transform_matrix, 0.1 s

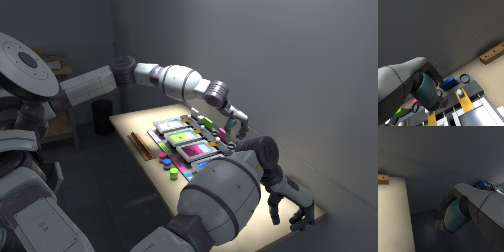R 724 -615 1035, 0 0 -100, 72 -70 0, 26, tips 21 35 153, 34 81 154, 9 81 154. L 924 -146 1014, -1 3 -100, -100 1 1, 46, tips 21 -25 153, 29 -91 155, 6 -91 155. Base. Camera 189 -932 1616, 47 75 -46, 86 -51 4
right matrix: 0.697 0.717 0.001 0.724 0.717 -0.697 0.004 -0.615 0.004 -0.002 -1.000 1.035; gripper: 0.026; thumb: 0.021 0.035 0.153; index: 0.034 0.081 0.154; middle: 0.009 0.081 0.154
left matrix: -0.013 -1.000 -0.011 0.924 -0.999 0.013 0.031 -0.146 -0.031 0.011 -0.999 1.014; gripper: 0.046; thumb: 0.021 -0.025 0.153; index: 0.029 -0.091 0.155; middle: 0.006 -0.091 0.155
base: 0.000 0.000 0.000

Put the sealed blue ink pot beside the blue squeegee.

right matrix: 0.697 0.717 0.002 0.724 0.717 -0.697 0.003 -0.615 0.004 -0.001 -1.000 1.035; middle: 0.009 0.082 0.154
left matrix: 0.030 -0.999 -0.021 0.869 -0.999 -0.031 0.029 -0.125 -0.030 0.020 -0.999 1.011; index: 0.029 -0.090 0.154; middle: 0.006 -0.091 0.154
